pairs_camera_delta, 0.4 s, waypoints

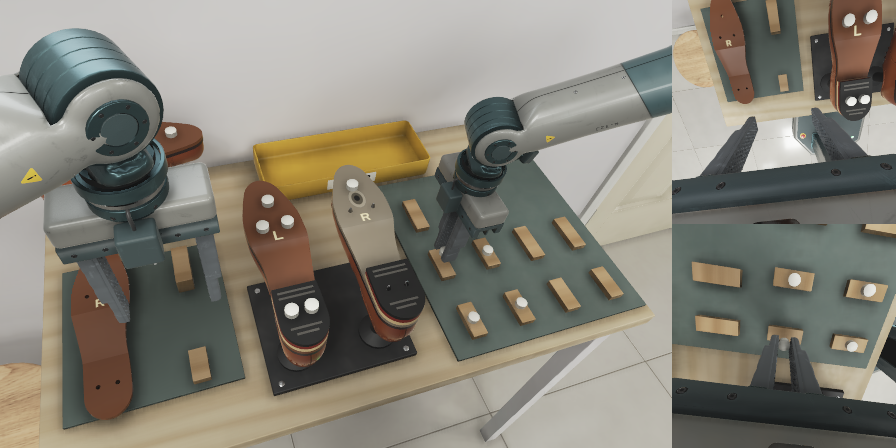R 187 42 854, -8 62 78, 31 76 -58, 17. L -179 78 535, -7 62 78, 95 -20 24, 83. Base. Camera 736, 7 -62 -78

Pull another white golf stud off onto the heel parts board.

R: position x=+1 y=+18 z=+22 rotation rx=+0.0 ry=-0.4 rz=-0.5 grip=-17 | L: position x=+0 y=+0 z=+0 rotation rx=+0.0 ry=+0.3 rz=+0.4 | base forward=+0 left=+0 turn_left=+0.0
